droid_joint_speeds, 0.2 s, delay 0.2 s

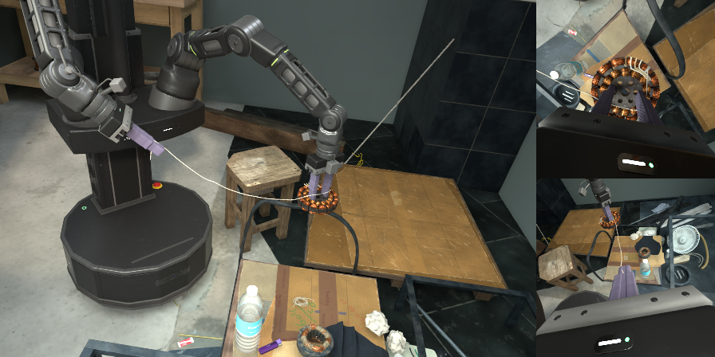R joints -70 14 -83 132 -120 -48 59, 457 -103 702, 32 66 -68, 90 -44 0, 0. L joints -7 61 -43 69 22 54 147, 610 354 493, 0 0 -100, 9 100 0, 42. Torso joints 381. Camera 1297 -472 1212, -63 56 -54, 62 78 9

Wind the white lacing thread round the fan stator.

[1.13, 0.56, 0.79, 0.35, 1.00, -0.18, -1.32, 1.00, -0.13, -0.12, 0.00, 0.16, -0.03, -0.05, -0.04, 0.49, 0.000]
